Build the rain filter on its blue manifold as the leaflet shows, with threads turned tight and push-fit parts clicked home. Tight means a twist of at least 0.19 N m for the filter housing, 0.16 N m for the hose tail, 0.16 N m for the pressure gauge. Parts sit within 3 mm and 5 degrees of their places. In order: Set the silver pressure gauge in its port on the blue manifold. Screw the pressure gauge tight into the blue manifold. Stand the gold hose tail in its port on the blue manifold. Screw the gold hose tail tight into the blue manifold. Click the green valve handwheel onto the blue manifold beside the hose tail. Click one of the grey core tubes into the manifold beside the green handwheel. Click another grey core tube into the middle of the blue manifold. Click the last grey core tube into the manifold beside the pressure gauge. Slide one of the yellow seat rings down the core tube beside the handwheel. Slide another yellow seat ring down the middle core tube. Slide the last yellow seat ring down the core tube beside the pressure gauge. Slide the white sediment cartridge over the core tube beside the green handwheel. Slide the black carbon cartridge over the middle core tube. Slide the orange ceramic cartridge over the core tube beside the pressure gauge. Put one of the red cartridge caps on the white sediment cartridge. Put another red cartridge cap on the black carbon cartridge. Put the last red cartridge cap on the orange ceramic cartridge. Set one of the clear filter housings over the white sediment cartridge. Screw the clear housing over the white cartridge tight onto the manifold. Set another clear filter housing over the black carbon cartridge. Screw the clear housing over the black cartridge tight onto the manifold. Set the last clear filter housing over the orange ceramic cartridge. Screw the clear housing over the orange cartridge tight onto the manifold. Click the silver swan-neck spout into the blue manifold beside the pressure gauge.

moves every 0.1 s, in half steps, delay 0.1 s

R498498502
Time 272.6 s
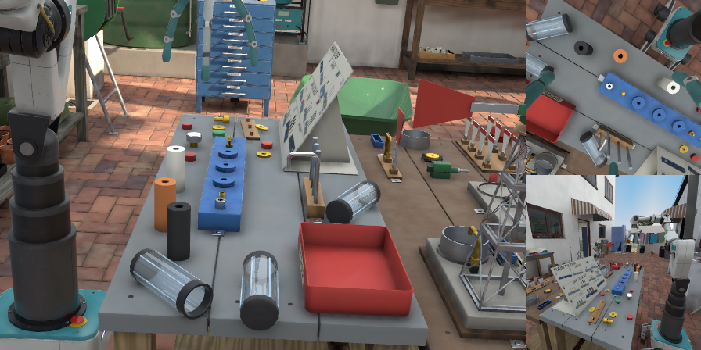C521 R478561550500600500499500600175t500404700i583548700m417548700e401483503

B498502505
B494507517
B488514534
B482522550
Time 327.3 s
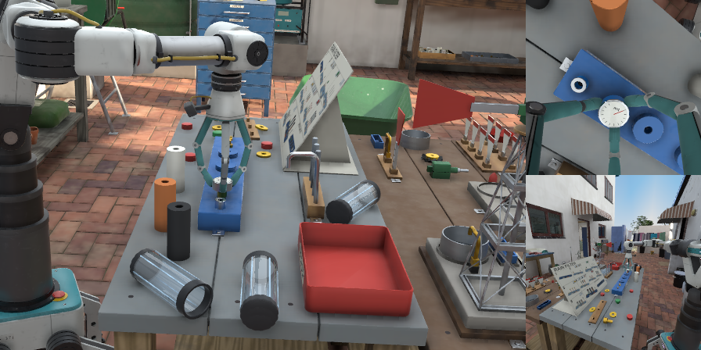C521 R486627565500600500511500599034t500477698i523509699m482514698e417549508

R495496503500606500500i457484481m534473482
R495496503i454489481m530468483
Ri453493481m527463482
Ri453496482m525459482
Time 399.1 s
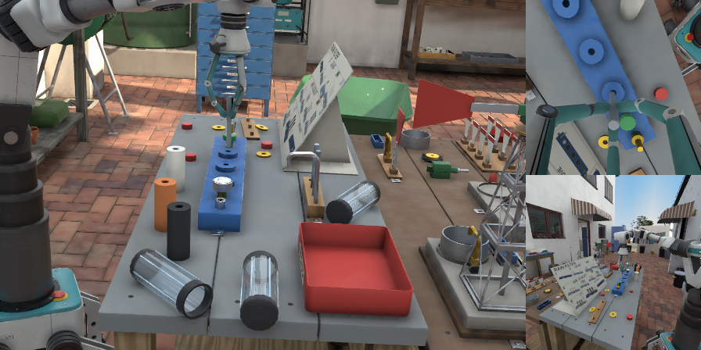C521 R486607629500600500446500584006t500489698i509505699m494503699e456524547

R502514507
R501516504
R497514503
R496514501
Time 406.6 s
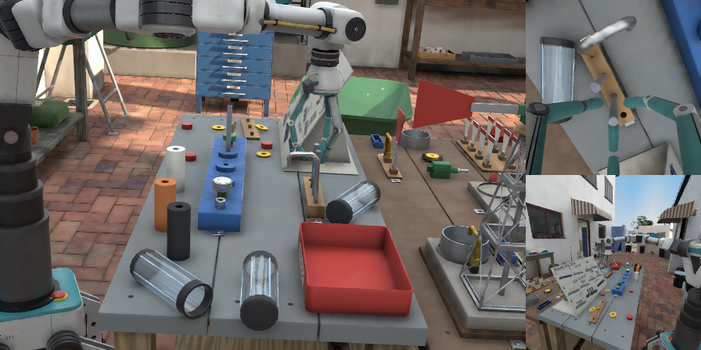C521 R536619590500600499446501584032t500478699i520512699m481511699e459536545

R498508501
hold
hold
hold
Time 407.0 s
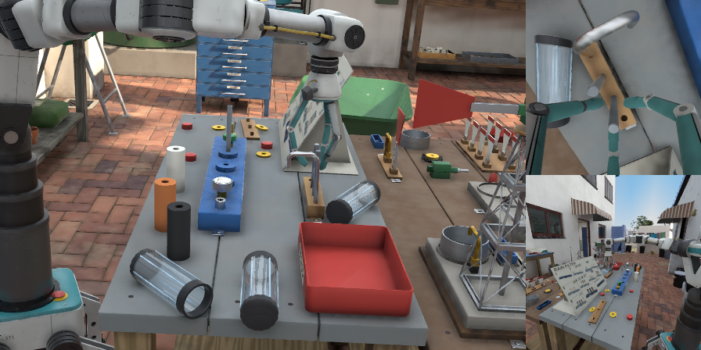C521 R536621590500600499446501584032t500478699i520512699m481511699e459537545

Rt500503500i498499500m502499500
Rt500505500i496498500m504498500
Rt500505500i496498500
Rt500505500i496498500m503498500
Rt500505500i496498500m503498500
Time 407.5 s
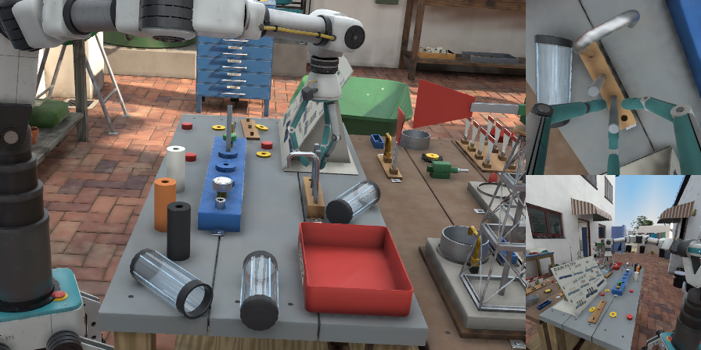C521 R536621590500600499446501584022t500483699i515509699m484509699e459537545

Rt500505500i496498500m503498500
Rt500505500i497498500m503498500
Rt500505500i497497500m503498500
Rt500505500i497497500m503498500
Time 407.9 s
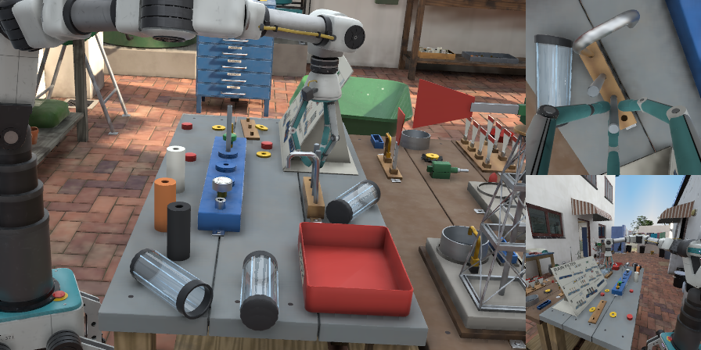C521 R536621590500600499446501584012t500490699i511507699m488507699e459537545

Rt500505500i496498500m503498500
Rt500500499i500501500m499500500
Rt500504498i494497498m505497498
Rt500508496i489493495m512493495
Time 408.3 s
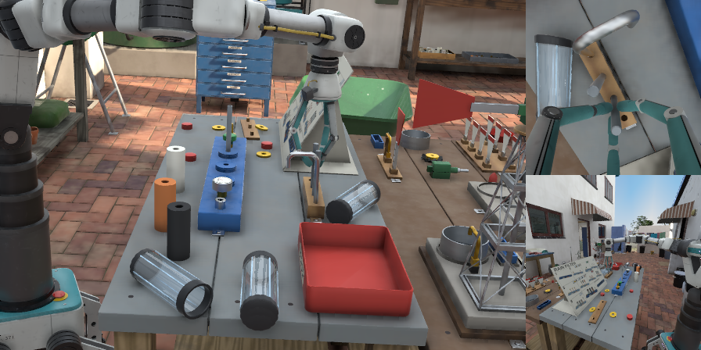C521 R536621590500600499446501584009t500492699i510506699m488507699e459537545

Rt500512495i484490493m516491493
R496494501t500511496
R496480501m515492494
R496458501
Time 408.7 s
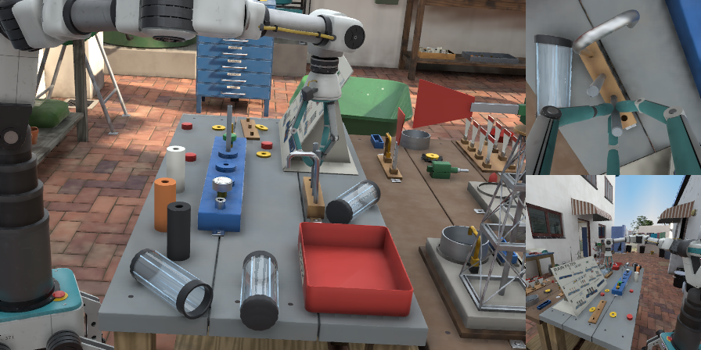C521 R536621590500600499446501584006t500494698i509505699m490506699e459536545

R491428502i485492494
R482406506
R457394514
R429396522
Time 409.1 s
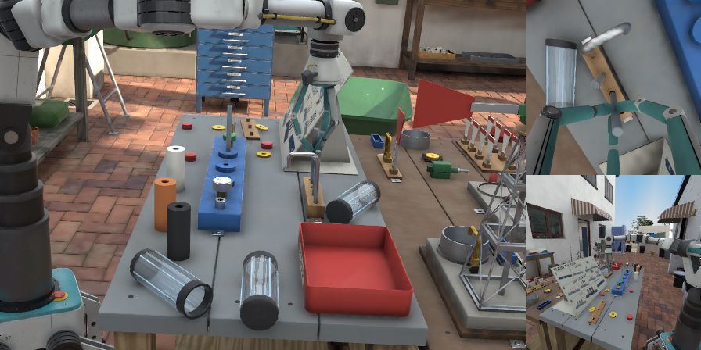C521 R534609591500600499446501584006t500494698i509505699m490506699e457533544

R406402528
R393408533
R388412536
R384414535
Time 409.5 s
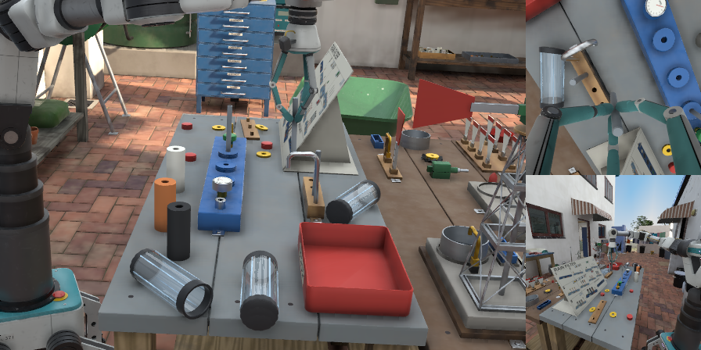C521 R519594595501600499446501584006t500494698i509505699m490506699e451529537

R384414535501500502500
R384416535
R386426536e473486477
R389442534e476490480
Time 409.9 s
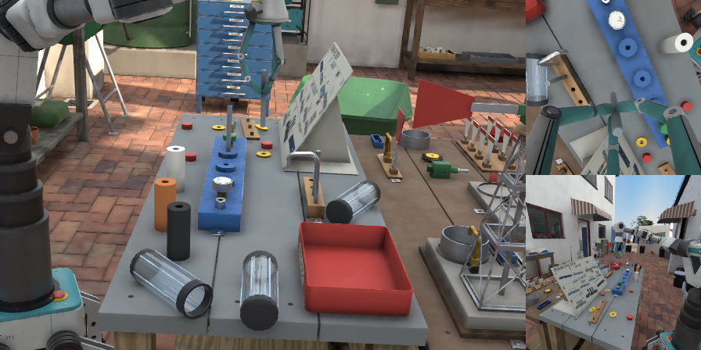C521 R501581601501600500446501584006t500494698i509505699m490506699e447527533

R402478531e480498481
R420520524
R447568516t500509497i484493494m516493494
R469604509
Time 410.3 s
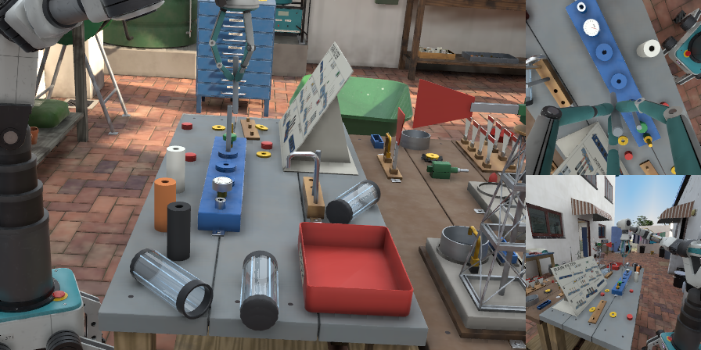C521 R487581605500600499446501584006t500494698i509505699m490506699e444527530

R484622504
R491624502
R495604503e497534487
R496578501e495522488
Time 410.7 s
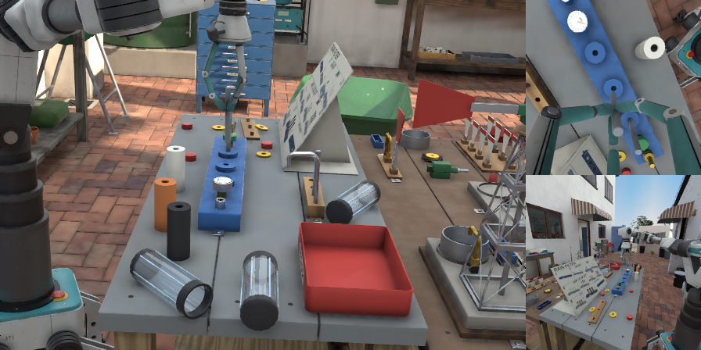C521 R486601605500600499446500584006t500494698i509505699m490506699e444534528

R498546501
hold
hold
hold
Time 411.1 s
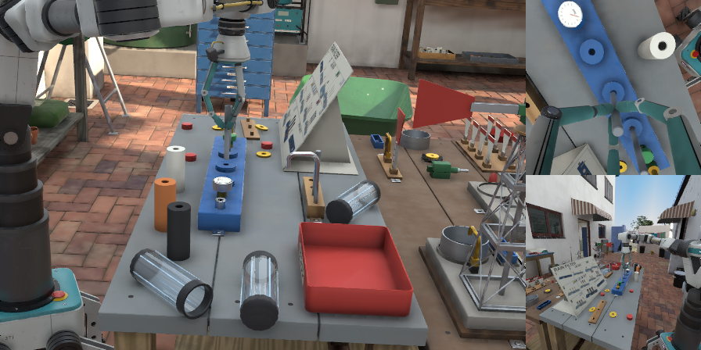C521 R486607605500600500446500584006t500494698i509505699m490506699e444535528

hold
R499504498506500501500
R501510494509500504500
R502514492
R499514496505500503500
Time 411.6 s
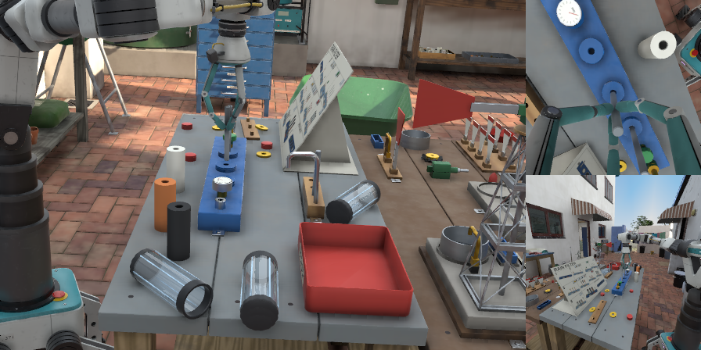C521 R486608605498600502446497584006t500494698i509505699m490506699e443537526

R498516500
R498514501
R498510501
hold
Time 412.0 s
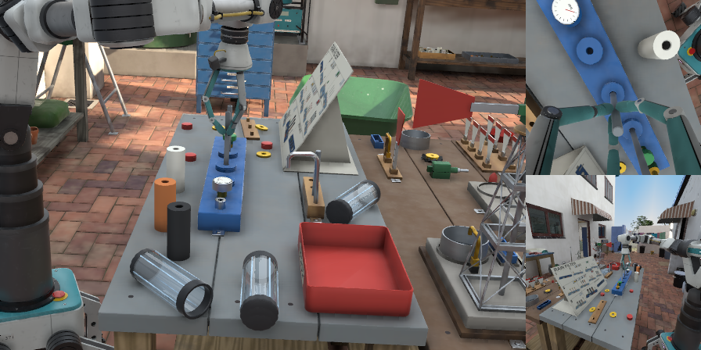C521 R486611605497600504446495584006t500494698i509505699m490506699e442538526

hold
hold
R498506501t500511497i480491491m520491492
R498514501t500518493i471485485m529486486
R498522501t500520492i469484484m531485485
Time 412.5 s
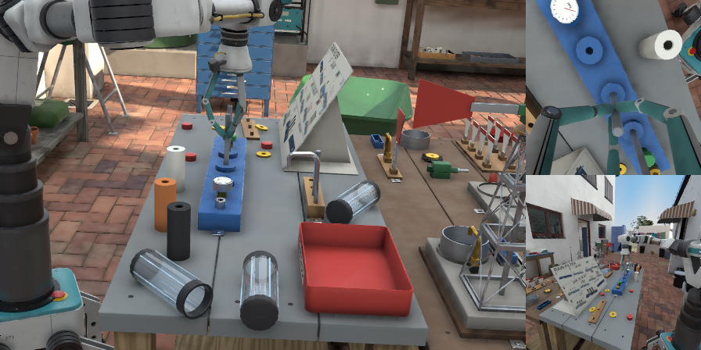C521 R486612605497600504446495584006t500494698i509505699m490506699e443538526

R498524501
R496528501m531484484
R498532500
R498532500t500521491i472484486m528483486
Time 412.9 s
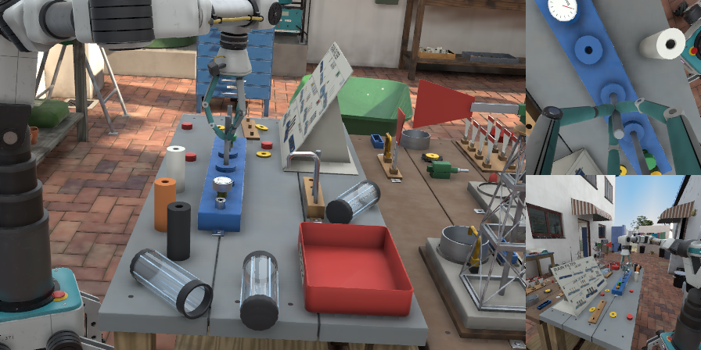C521 R486613605498600504446495584004t500495698i509505698m490506698e443539526

hold
hold
hold
R496516499
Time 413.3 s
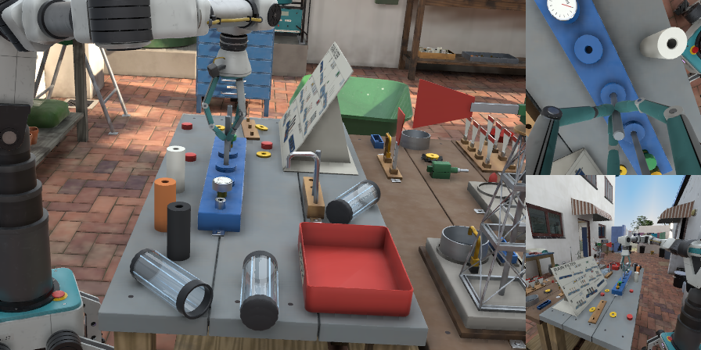C521 R486614605498600504446495584002t500497697i508501697m491505697e443539526

R493492504m524490489
R490466506
R492462506t500493503i501505502m498506503
R494470507t500493503i499503503m501505503
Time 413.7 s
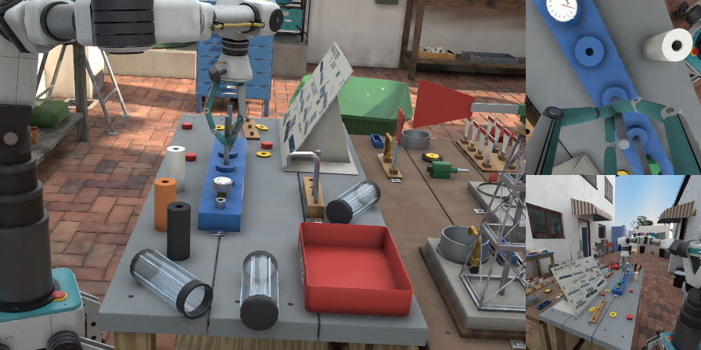C521 R487615604497600504446495584000t500498697i507500697m493498696e443539525

Ri498503502
Ri495501501m505503501
R495492503i493500500m507502500
Rt500502500i495501499m505502499
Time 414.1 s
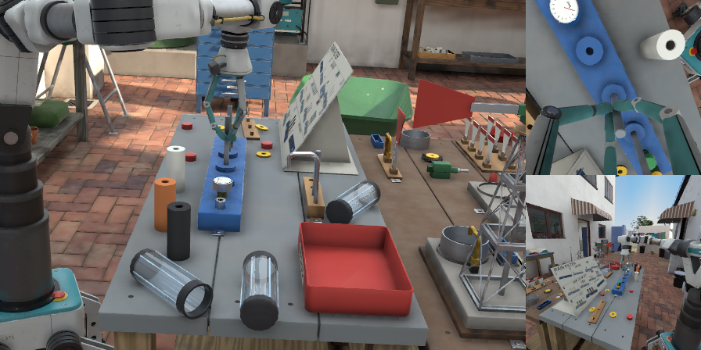C521 R486613604497600504446495584005t500491700i509501700m491500700e443539526

Rt500512496i483494493m518495493
Rt500510496i485495493m515497493
Rt500498499i496501497m505503497
Rt500486501i508508499m493510499
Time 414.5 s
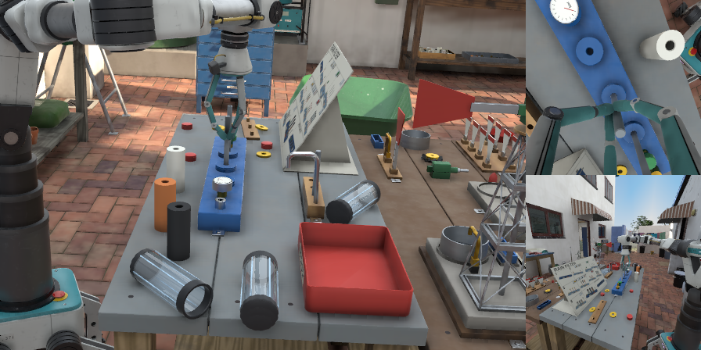C521 R486612604497600504446495584001t500495698i507501700m491499700e443539526

Rt500483501i512511499m489512500
Ri513512500m489513501
Ri507505500
Rm498501500
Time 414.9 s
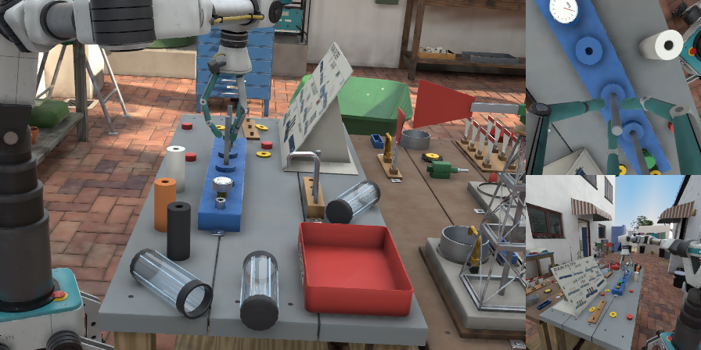C521 R486612605497600504446495584032t500478699i519512699m481512699e443539526

Ri499499500
R498486501m501499500
R498464501m501499500
R498432501
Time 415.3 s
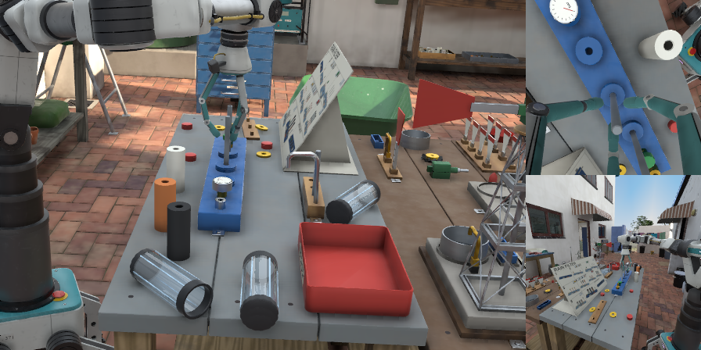C521 R486611605497600504446495584032t500477699i519511699m480512699e442538525

R498400501e497474503
R510390494e498464508
R533402483498500500500e502470509
R562438468e507480512
